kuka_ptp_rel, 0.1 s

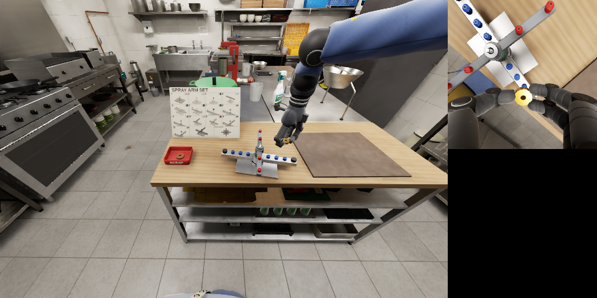R joints 129 37 -122 116 -71 24 -153, 683 -199 1004, 0 0 -100, 73 -68 0, 21, tips 0 -23 158, 15 20 159, -15 20 160. Torso joints 586. Base. Camera 140 4 1411, 75 9 -65, 12 -99 0

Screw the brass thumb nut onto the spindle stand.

PTP_REL {A1 -0.58, A2 -1.91, A3 0.71, A4 -0.36, A5 0.68, A6 0.17, A7 -1.39}
GRIP(5.8)
SET_torso({t1 2.3})
